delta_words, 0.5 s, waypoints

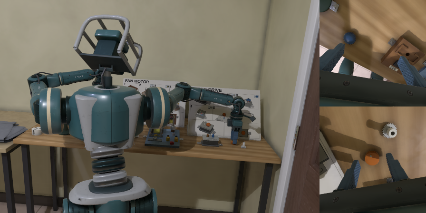R 433 544 1403, 0 100 0, -8 0 -100, 54. L -304 424 1433, 0 100 0, 96 0 29, 110. Base. Camera 1390, 1 26 97, 100 -5 0

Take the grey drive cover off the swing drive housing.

R left 123 up 56 near 20 tipaway 0 open 17 L right 0 B500500500
